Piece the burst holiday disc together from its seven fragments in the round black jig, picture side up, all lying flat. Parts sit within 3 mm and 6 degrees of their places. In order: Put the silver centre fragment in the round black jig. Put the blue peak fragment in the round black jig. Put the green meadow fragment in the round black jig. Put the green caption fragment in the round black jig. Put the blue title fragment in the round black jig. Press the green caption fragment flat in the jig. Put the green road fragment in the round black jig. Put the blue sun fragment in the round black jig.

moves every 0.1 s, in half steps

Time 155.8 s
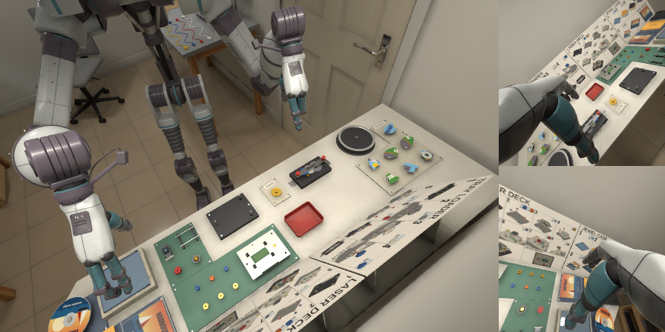C552 R414639300500600500522500402119t521486652i530630654m506630655e327637387 L518646415500600500478500598085t521514652i522371653m508445597e498679508

Lm500501496
hold
hold
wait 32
L519504491500492500500t500498501i499510502e519490514
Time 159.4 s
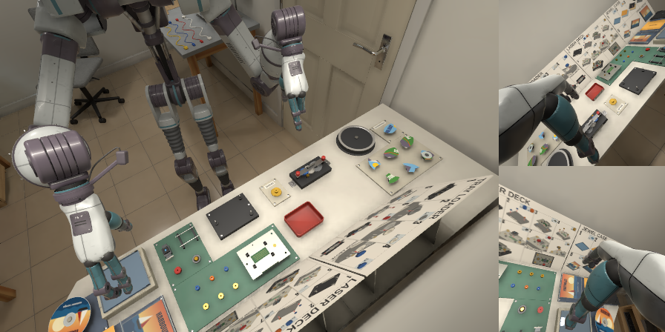C552 R414639300500600500522500402119t521486652i530630654m506630655e327637387 L518646415500600500478500597085t521514652i522371653m508446593e498679508

L540512482500482500500t500494501i499513502e541478529
L567522475500470500500t500491501i499515501e560466543
L585530470498462499500t500489501i500512500e545474527
L603536466498454499500t500489501i500511500e520488502
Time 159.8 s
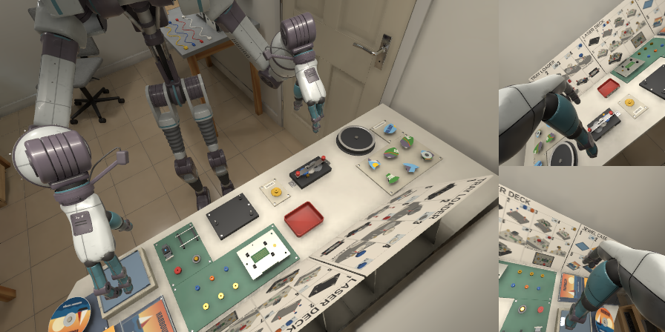C552 R414639300500600500522500402119t521486652i530630654m506630655e327637387 L532651410500600500457500590065t522503655i521389654m508446593e508674513

L610540463498452499500i500510497
L613544466497450498500t500496498i501510491
L616550472498450496500t500494499i502510486
L618552479498450496500t500491500i503509484
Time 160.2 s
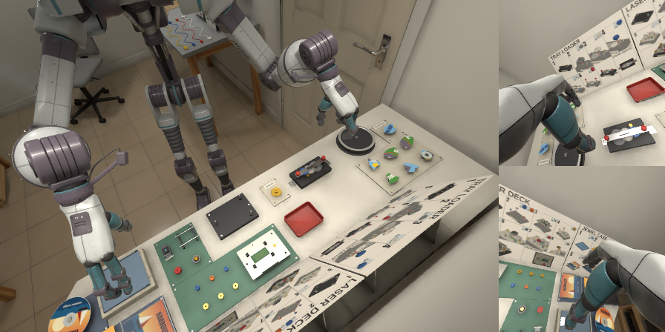C552 R414639300500600500522500402119t521486652i530630654m506630655e327637387 L555660403499600500429500571049t522495653i523404643m508446593e508674509

L622550481498452496500t500491499i502504492
L621552486500452497500t500490492i501503495
L621554489500452497500t502488484
L621556493499452494500t502489481
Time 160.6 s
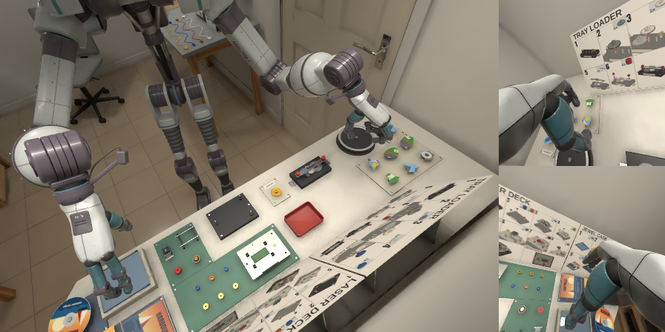C552 R414639300500600500522500402119t521486652i530630654m506630655e327637387 L579671401499600499410500544032t523480643i525408635m508446593e509673501

L622556499499452494500t501491495i501504499m500500499
L623556504499452494500t499503503i500499500m501500500
L623556507500452497500t500500497i500499500
L622558511501454496500m500500501e525474454
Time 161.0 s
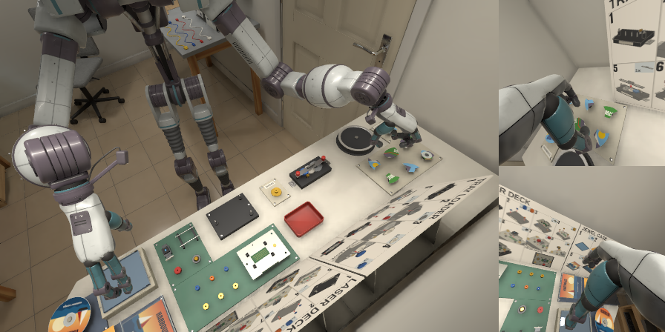C552 R414639300500600500522500402119t521486652i530630654m506630655e327637387 L603683401500600500401500513029t524477637i525408635m509446593e511670491

L623558514501454496500e531468453
L624558520501454496500
L621558523501456496500
L615554526499458494500
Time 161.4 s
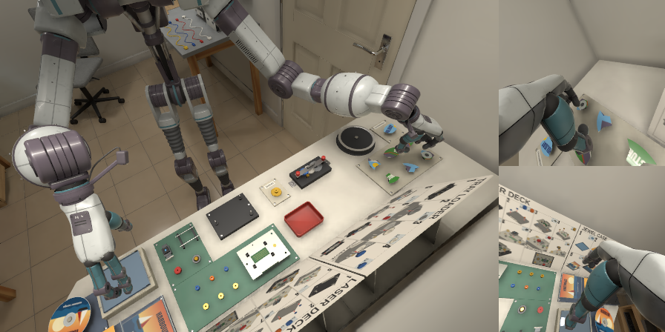C552 R414639300500600500522500402119t521486652i530630654m506630655e327637387 L627695405501600501401501483028t524476633i525408635m508446593e518662480

L605552526499462494500
L584544523501468496500
L562538520501476496500
L533524512
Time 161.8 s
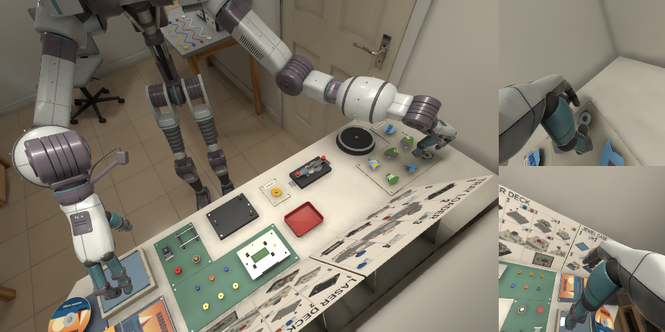C552 R414639300500600500522500402119t521486652i530630654m506630655e327637387 L642704409502600501407502464028t524476633i525408635m508446593e525652471

L514508505500496497500
hold
hold
L498502499
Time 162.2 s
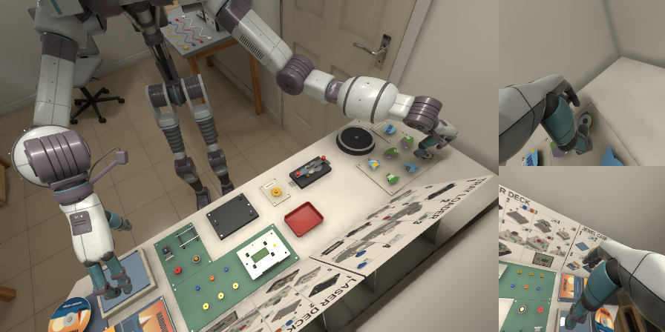C552 R414639300500600500522500402119t521486652i530630654m506630655e327637387 L643704409502600501407502463028t524476633i525408635m508446593e526651470

hold
hold
L501502498
hold
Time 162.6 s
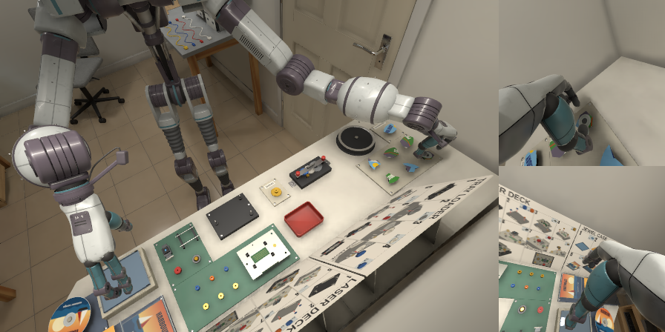C552 R414639300500600500522500402119t521486652i530630654m506630655e327637387 L643704409502600501407503463028t524476633i525408635m508446593e526651470

hold
hold
L494504501
L492508501500502500500
L493514503
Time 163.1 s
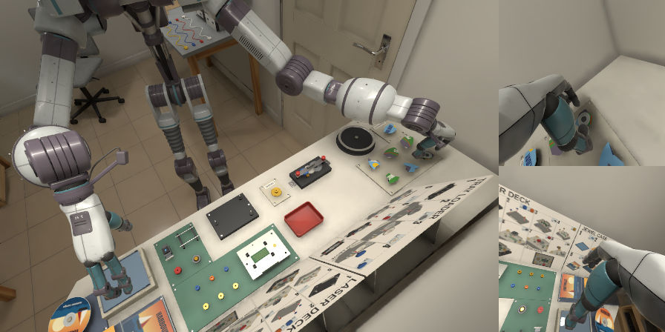C552 R414639300500600500522500402119t521486652i530630654m506630655e327637387 L642705409503600501407503464028t524476633i525408635m508446593e525652471

L499514502
L499518502
L500518500
L500514500
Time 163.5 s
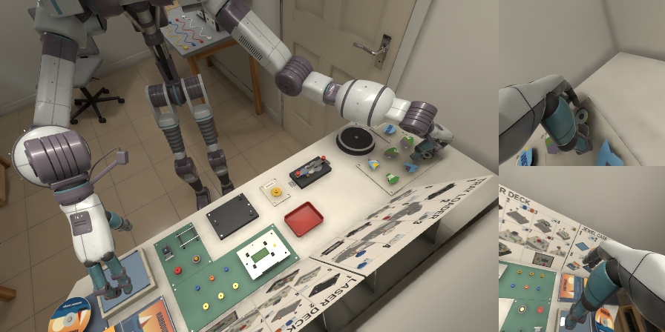C552 R414639300500600500522500402119t521486652i530630654m506630655e327637387 L642709409502600501407502464028t524476633i525408635m508446593e525652471

hold
hold
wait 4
L502498501
hold
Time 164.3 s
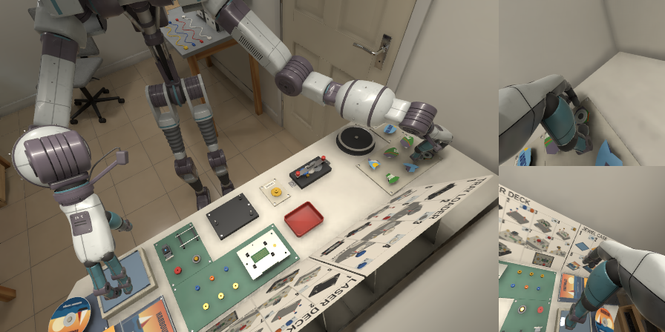C552 R414639300500600500522500402119t521486652i530630654m506630655e327637387 L642709409502600501407503464028t524476633i525408635m508446593e525652471

hold
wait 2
L497502500
hold
hold
